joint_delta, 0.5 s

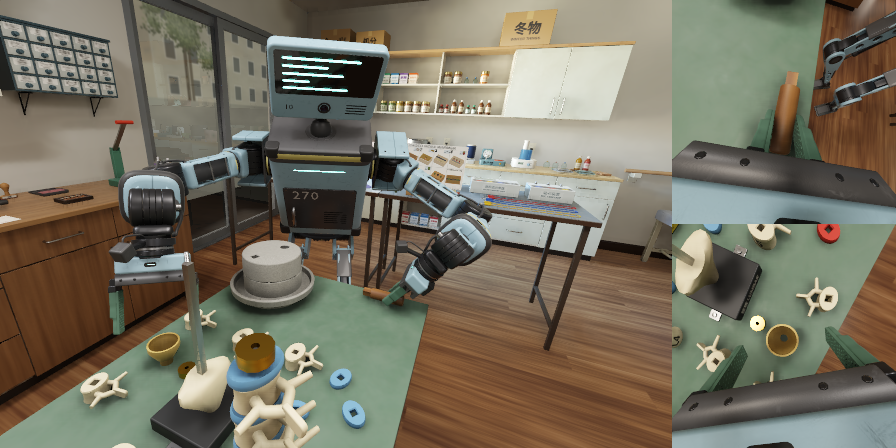R joints 117 32 -80 63 -104 73 16, 730 -258 88, 35 9 -93, 25 -97 0, 110. L joints 88 48 -58 90 -76 86 -78, 506 208 16, -24 -57 -79, -92 39 0, 26. Torso joints 304. Base. Camera 1183 54 449, -94 1 -33, -1 100 4

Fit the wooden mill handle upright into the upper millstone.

R500500500500500500500501 L539500512538502527526474
